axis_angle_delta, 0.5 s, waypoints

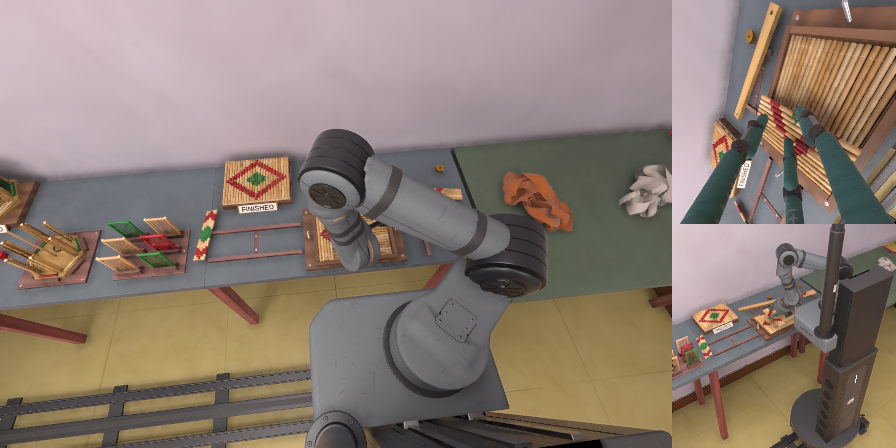R 446 90 73, 64 0 -77, -39 -87 -32, 50. Base. Head -6 61. Camera 6 162 868, 48 -5 -87, -11 -99 0

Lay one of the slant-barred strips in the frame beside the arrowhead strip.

position: 0.1 -0.1 -1.6; rotation: 0.10 0.99 -0.01 1.7; gripper: 4.5
